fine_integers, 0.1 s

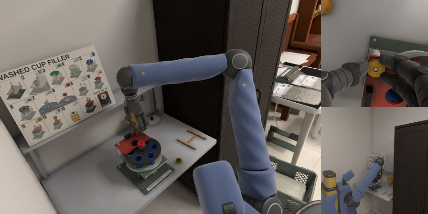R 659 -62 171, 0 0 -100, -97 -23 0, 16, tips 0 -21 176, 15 16 178, -15 19 178. Base. Camera -143 290 838, 71 -45 -54, -58 -81 -10
65918,-6234,17122,24640,-19474,-13,1576,0,-2069,17622,1517,1573,17766,-1517,1941,17805,0,0,0

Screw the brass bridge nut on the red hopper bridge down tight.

65812,-6165,17197,20092,-24043,46,125,0,-57,16762,1517,250,17178,-1517,287,17174,4,7,2
